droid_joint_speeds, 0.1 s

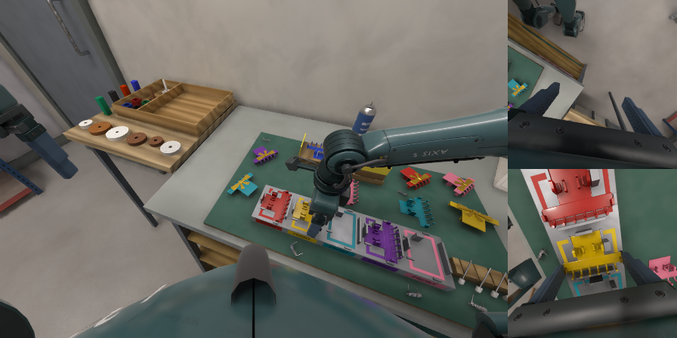R joints 102 43 -115 124 -95 72 12, 364 -157 890, 4 -2 -100, 93 -37 5, 99. L joints 3 113 19 124 121 -94 38, 310 342 1105, 0 0 -100, 0 100 0, 110. Torso joints 381. Base. Head 0 46. Camera 110 0 1310, 70 0 -72, 0 -100 0

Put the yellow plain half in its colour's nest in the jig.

[-0.04, 0.01, 0.02, -0.08, 0.11, -0.02, -0.12, 0.16, 0.00, 0.00, 0.00, 0.00, 0.00, 0.00, 0.00, 0.00, 0.000, 0.000, 0.000, 0.00, 0.00, 0.00]
